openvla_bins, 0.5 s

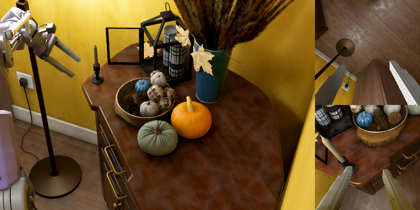R -276 -128 1732, 69 54 48, -25 81 -54, 55. L -682 -194 1579, -2 72 70, -92 26 -29, 80. Camera 1235, 2 -72 -70

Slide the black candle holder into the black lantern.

125 123 150 106 123 59 175 128 128 128 128 128 128 255
